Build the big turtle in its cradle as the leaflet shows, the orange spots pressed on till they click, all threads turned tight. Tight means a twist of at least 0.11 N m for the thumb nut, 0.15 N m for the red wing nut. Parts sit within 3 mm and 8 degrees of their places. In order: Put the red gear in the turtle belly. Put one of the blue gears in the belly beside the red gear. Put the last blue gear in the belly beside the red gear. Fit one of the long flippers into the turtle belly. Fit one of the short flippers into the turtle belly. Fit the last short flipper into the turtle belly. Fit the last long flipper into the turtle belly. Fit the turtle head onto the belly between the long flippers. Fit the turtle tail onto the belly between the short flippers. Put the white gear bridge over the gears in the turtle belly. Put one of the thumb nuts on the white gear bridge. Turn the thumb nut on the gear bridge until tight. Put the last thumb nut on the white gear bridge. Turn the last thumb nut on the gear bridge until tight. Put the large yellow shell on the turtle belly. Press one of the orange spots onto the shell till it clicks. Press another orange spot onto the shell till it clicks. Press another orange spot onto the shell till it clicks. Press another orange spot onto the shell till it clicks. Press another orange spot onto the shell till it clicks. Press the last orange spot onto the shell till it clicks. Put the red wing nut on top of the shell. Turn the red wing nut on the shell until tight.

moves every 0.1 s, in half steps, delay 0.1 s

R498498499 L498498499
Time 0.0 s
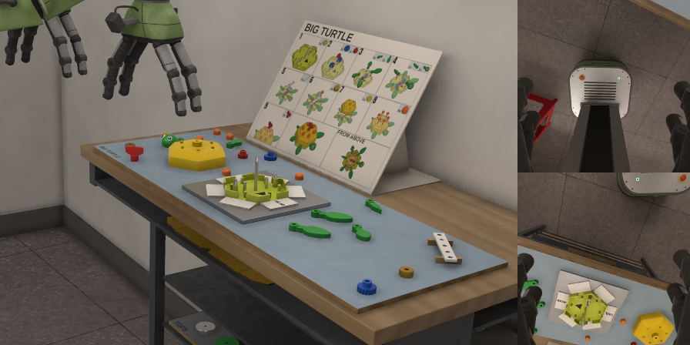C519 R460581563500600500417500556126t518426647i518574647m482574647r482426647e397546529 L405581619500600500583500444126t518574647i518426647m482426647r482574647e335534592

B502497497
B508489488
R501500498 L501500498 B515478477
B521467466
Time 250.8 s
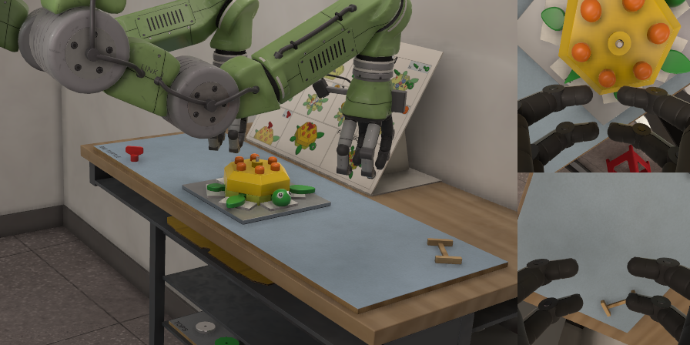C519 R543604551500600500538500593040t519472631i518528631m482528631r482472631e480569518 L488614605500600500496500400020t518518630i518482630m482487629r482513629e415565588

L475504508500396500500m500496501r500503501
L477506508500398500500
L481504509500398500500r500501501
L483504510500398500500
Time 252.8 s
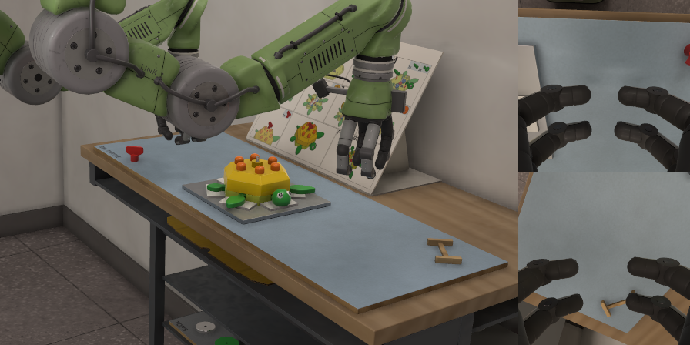C519 R543604551500600500538500593040t519472631i518528631m482528631r482472631e480569518 L466619632501600500434501575021t518519630i518481630m482482630r482518630e405579591

L457504527502398501500e487506496
L458504525502398501500e485504494
L456504523500398500500e485502494
L455506519500398500500e485506494
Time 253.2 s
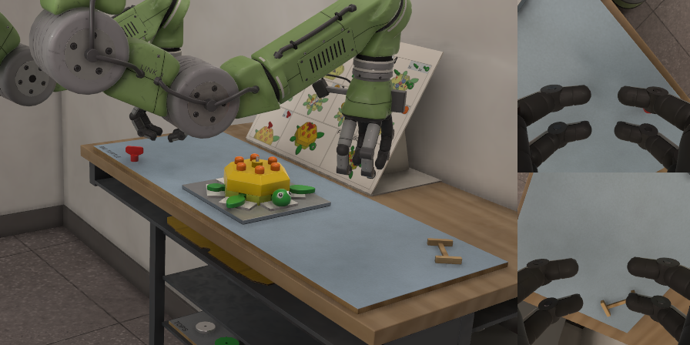C519 R543604551500600500538500593040t519472631i518528631m482528631r482472631e480569518 L457620638500600500400500507021t518519630i518481630m482482630r482518630e401580590

L456506517499398502500e486506492
L457504513500398500500
L457504511500398500500e487506488
L460506510499396502500e488504490
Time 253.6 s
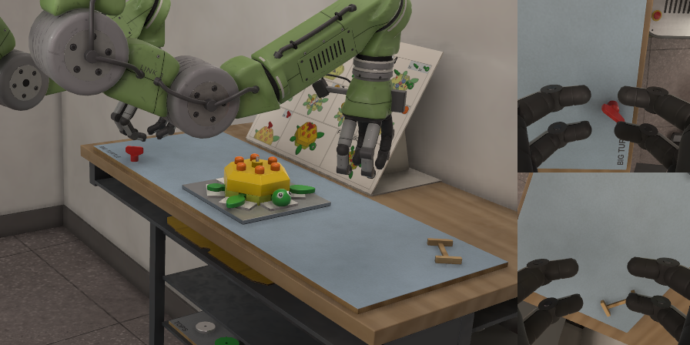C519 R543604551500600500538500593040t519472631i518528631m482528631r482472631e480569518 L446621642501600500431500428021t518519630i518481630m482482630r482518630e397582587

L463506506499396502500
L465504505502398501500
L470504504502404501500
L478504504500426500500
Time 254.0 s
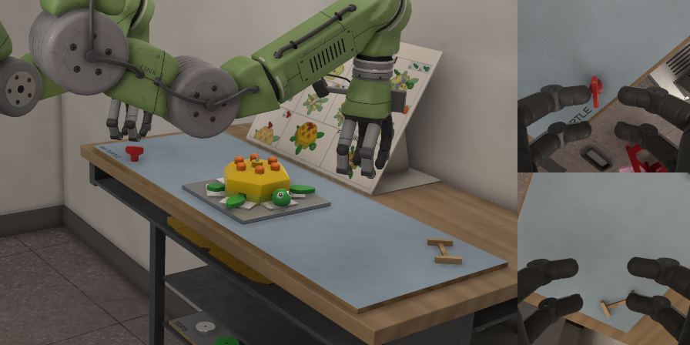C519 R543604551500600500538500593040t519472631i518528631m482528631r482472631e480569518 L439623644501600500500500400021t518519630i518481630m482482630r482518630e395585585

L487502503500452500500
L494500500499478502500
hold
L499498498500500500500
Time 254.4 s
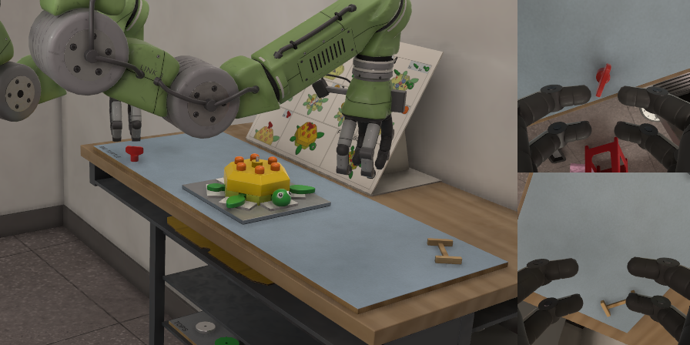C519 R543604551500600500538500593040t519472631i518528631m482528631r482472631e480569518 L437623644500600500522500402021t518519630i518481630m482482630r482518630e395586585

hold
hold
L498510506500528500500t500498500i500502500m500502500r500499500
L497522510500552500500i500503499m500503499r500497499
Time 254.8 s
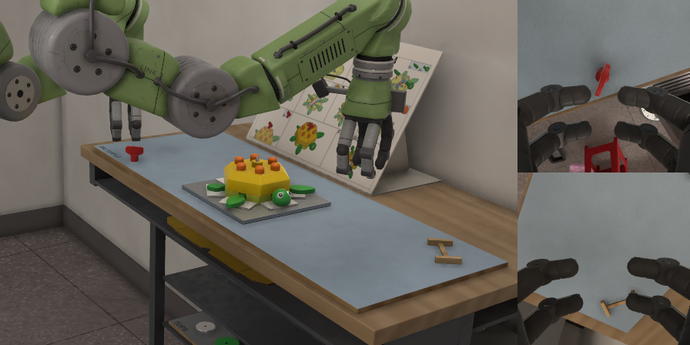C519 R543604551500600500538500593040t519472631i518528631m482528631r482472631e480569518 L437623644500600500520500402021t518519630i518481630m482482630r482518630e395586585

L498528508500544500500i500502500m500501500r500499500
L499528504500524500500t500498499i500503499m500503499r500497498
L498520499t500500501i500500501m500500501r500501501
L499512498t500500501
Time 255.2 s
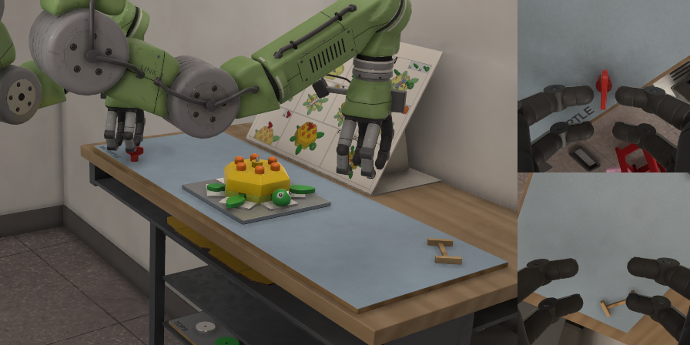C519 R543604551500600500538500593040t519472631i518528631m482528631r482472631e480569518 L437629646500600500492499400016t518516630i518484630m482484630r482516630e395587585

L498506499r500501501
hold
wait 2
Lt500494500i500505500m500505500r500495500
hold
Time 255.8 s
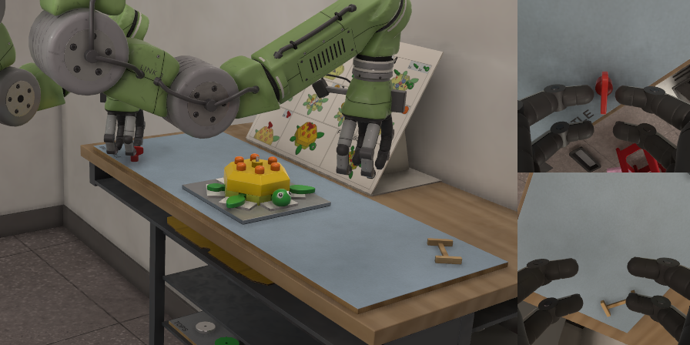C519 R543604551500600500538500593040t519472631i518528631m482528631r482472631e480569518 L437630646500600500493500400017t518517631i518484631m482484631r482517631e395588585

Li500505500m500505500r500495500
Lt500496500i500505500m500505500r500495500
Li500505500m500505500r500495500
Lt500497500i500505500m500505500r500495500
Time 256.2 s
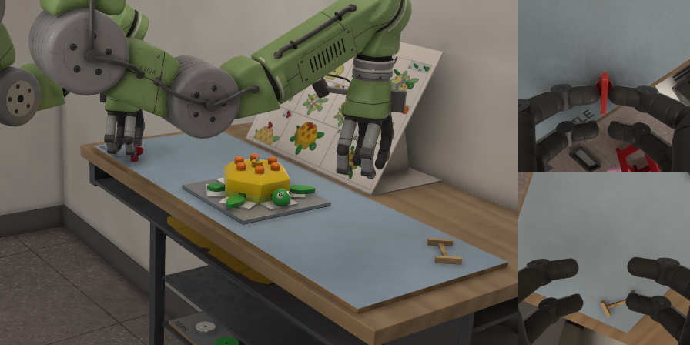C519 R543604551500600500538500593040t519472631i518528631m482528631r482472631e480569518 L437630646500600500493500400006t518511631i518489631m482489631r482511631e395588585

Lt500501500i500500499m500505500r500495500
Lt500499498i500503498m500502498r500498498
L499500498t500495496i500509495m500507495r500493495
Lt500491494i500513492m500511491r500489491
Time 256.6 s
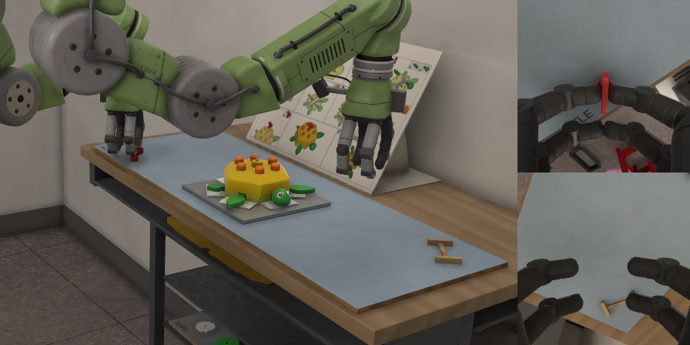C519 R543604551500600500538500593040t519472631i518528631m482528631r482472631e480569518 L437630646500600500493500400003t518510631i518491631m482493631r482507631e395588585

Lt500491494i500514492m500512492r500488492
Lt500491495m500512493r500488493
hold
hold
Lm500512492
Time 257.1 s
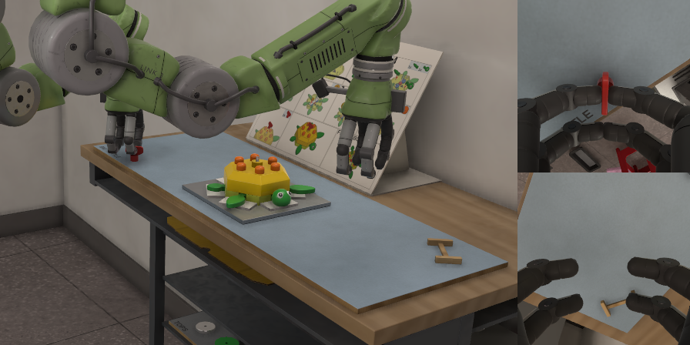C519 R543604551500600500538500593040t519472631i518528631m482528631r482472631e480569518 L437630646500600500493500400000t518508630i518492630m482494629r482506629e395588585

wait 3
L501490498
L503474497501502498500
L523462484500508500500
L555456459500518500500
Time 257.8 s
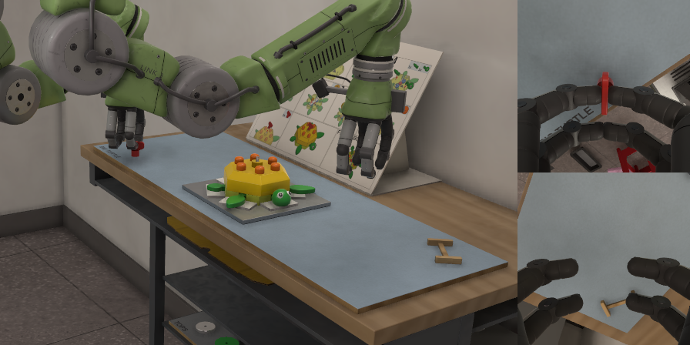C519 R543604551500600500538500593040t519472631i518528631m482528631r482472631e480569518 L439626644500600500490500400000t518508630i518492630m482494629r482506629e396586585

L580456446500526500500
Re502502501 L588462439500530500500e521470514
L590466438500530500500
L592466439499530498500
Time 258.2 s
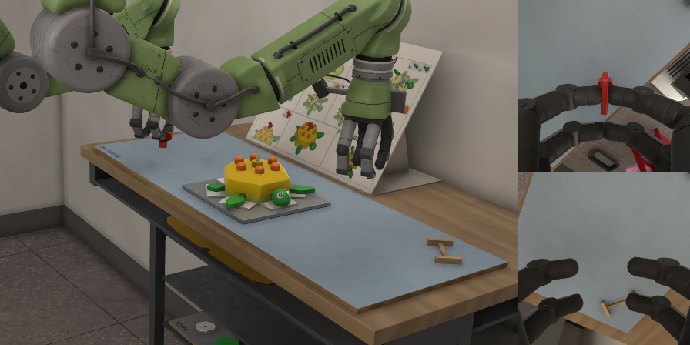C519 R543604551500600500538500593040t519472631i518528631m482528631r482472631e480569518 L455618633499600501472501404000t518508630i518492630m482494629r482506629e398582587

L592466439499530498500
L592466439499530498500
L590466438498530499500
L592466439498530499500
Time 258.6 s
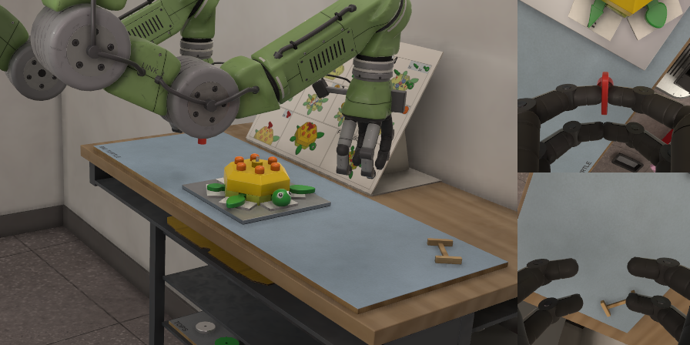C519 R543604551500600500538500593040t519472631i518528631m482528631r482472631e480569518 L478610618499600501449500414000t518508630i518492630m482494629r482506629e412575591

L593470437499530498500
L595480435499532498500
L577496449499526498500
L544516471499514498500
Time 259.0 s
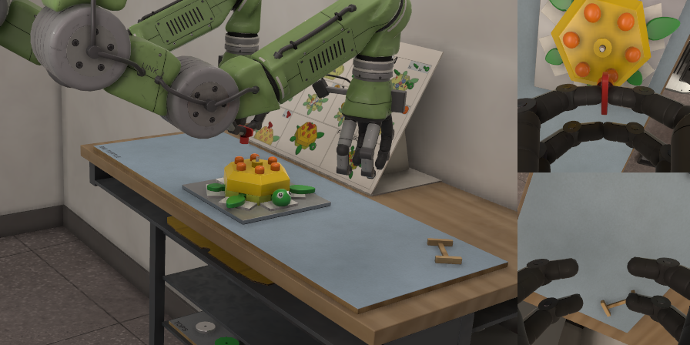C519 R543604551500600500538500593040t519472631i518528631m482528631r482472631e480569518 L496606606499600500433500426000t518508630i518492630m482494629r482506629e424571591

L516520488499506498500
L503510497
hold
L498498501501500498500
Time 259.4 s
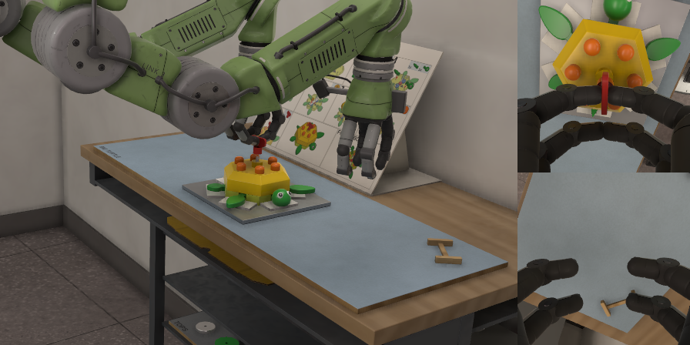C519 R543604551500600500538500593040t519472631i518528631m482528631r482472631e480569518 L500610603499600500430500429000t518508630i518492630m482494629r482506629e429573590

L498498501501500498500
hold
hold
hold
hold
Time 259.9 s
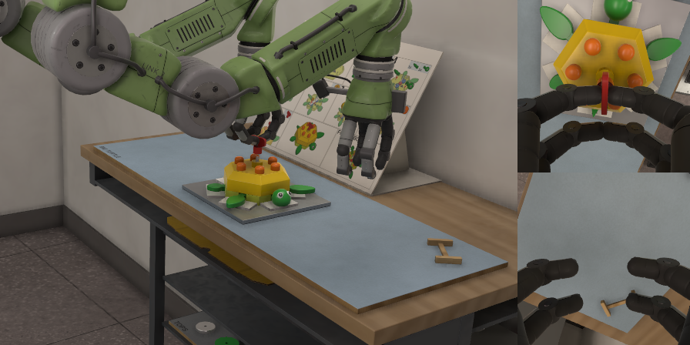C519 R544604551500600500538500593040t519472631i518528631m482528631r482472631e480569518 L500610604500600500430500429000t518508630i518492630m482494629r482506629e428574590

L496500501
hold
L498498501
Li500514491
hold
L498500499
L498502499
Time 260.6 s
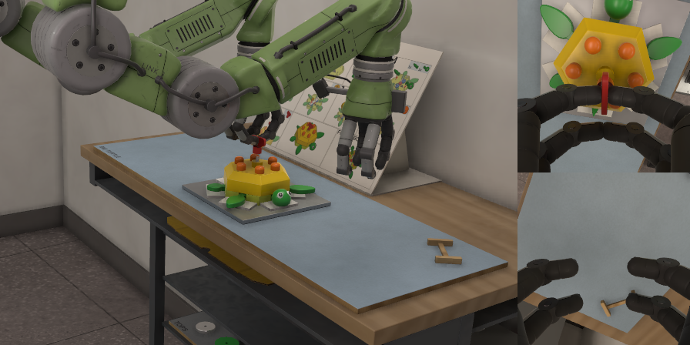C519 R543604551500600500538500593040t519472631i518528631m482528631r482472631e480569518 L500610604500600500430500429000t518508630i518492630m482494629r482506629e428574590

L498506499
L498510499
L498510499
L498510499
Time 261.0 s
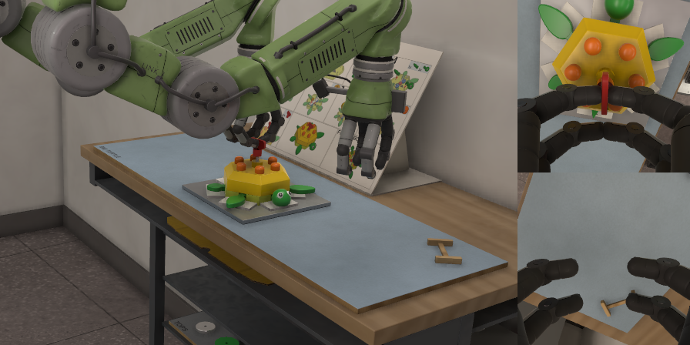C519 R543604551500600500538500593040t519472631i518528631m482528631r482472631e480569518 L500611604500600500430500429000t518508630i518492630m482494629r482506629e428575590

L498510499500508500500
L503506503500548500500
L510504507500590500500
L513504506500610500500
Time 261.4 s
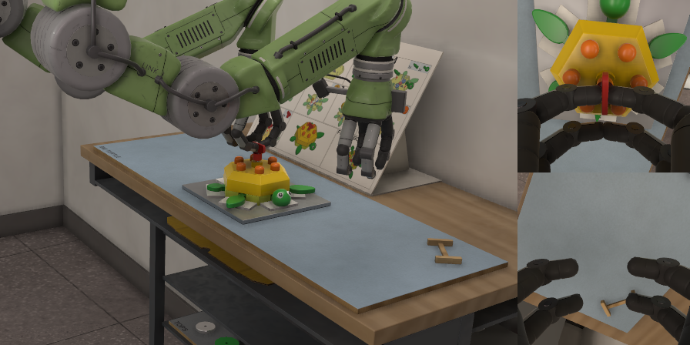C519 R543604551500600500538500593040t519472631i518528631m482528631r482472631e480569518 L500613604500600500420500440000t518508630i518492630m482494629r482506629e428575590

L516502502502616501500
L515502498502616501500
L514502494500616500500
L511504489500614500500
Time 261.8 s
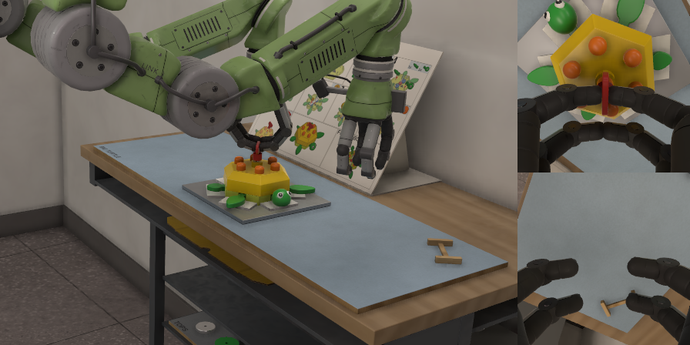C519 R543604551500600500538500593040t519472631i518528631m482528631r482472631e480569518 L504613605500600500402500520000t518508630i518492630m482494629r482506629e431572591

L510504486502614501500
L507502483502614501500
L503502482500616500500
L499504481500614500500
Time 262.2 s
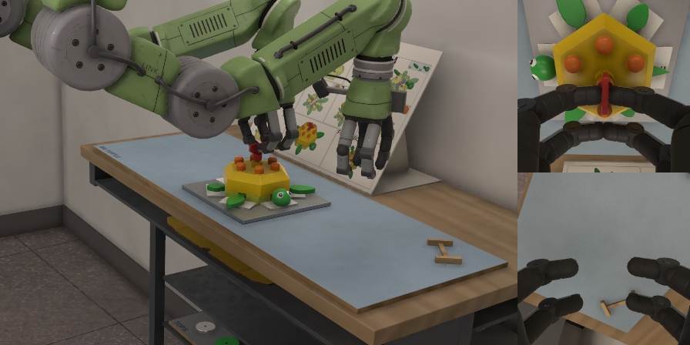C519 R544604551500600500538500593040t519472631i518528631m482528631r482472631e480569518 L507613602500600500461500592000t518508630i518492630m482494629r482506629e433567590

L495502480500614500500
L491502481500614500500
L488504484500616500500
L483504485500614500500
